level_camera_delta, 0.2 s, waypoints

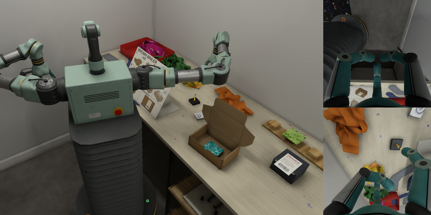R 338 799 1310, -5 100 1, -100 -5 3, 93, tips 0 27 98, 59 35 147, -59 34 147. L -632 815 1161, 0 100 0, -93 0 37, 14, tips 0 15 133, 13 -7 132, -13 -7 132. Base. Camera 984, 2 63 77, 100 -3 0

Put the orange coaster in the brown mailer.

R500540550502514514501t500501502i500500500m500500500 L502500500500500500501t500500499i501500500m500501500 B500500500
